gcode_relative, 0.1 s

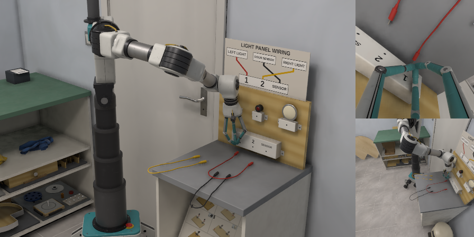R 583 -228 59, 17 14 -97, -77 64 -4, 0, tips 0 -4 199, 5 2 200, -2 3 200. Base. Camera 101 -2185 927, 10 93 -35, 99 -11 0

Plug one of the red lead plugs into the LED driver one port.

G91 G1 X-2.2 Y-1.7 Z-0.5 A-0.3 B0.6 C0.1 S23.9
M100 (thumb) 0.0 -1.7 0.8
M100 (index) 2.0 0.9 1.0
M100 (middle) -1.8 1.1 1.0
